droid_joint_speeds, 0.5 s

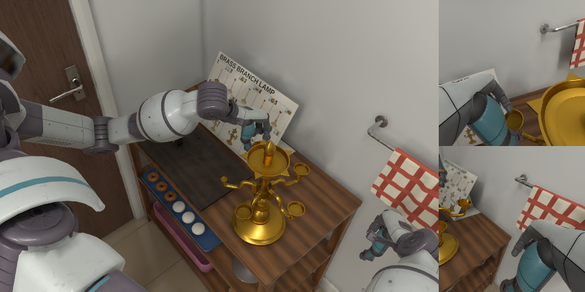R joints 76 77 -76 88 111 -44 -19, 671 -503 222, -9 24 -97, 93 37 1, 34, tips 21 20 153, 21 96 155, 9 54 93. L joints 50 13 -43 110 14 -92 59, 678 -86 247, 4 -27 -96, -100 -8 -1, 24, tips 22 -27 153, 23 -87 154, 9 -56 79. Torso joints 538. Base. Camera 61 -608 1117, 44 51 -74, 76 -65 0

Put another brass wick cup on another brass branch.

[0.00, 0.00, 0.00, 0.00, 0.00, 0.00, 0.00, 0.71, 0.000, 0.000, 0.000, 0.000, 0.000, 0.000, 0.000, 0.000, 0.000, -0.01, 0.00, -0.02, -0.01, -0.03, 0.01, 0.00, 0.93, 0.000, 0.000, 0.000, 0.000, 0.000, 0.000, 0.000, 0.000, 0.000, 0.000, 0.000, 0.000, 0.000]
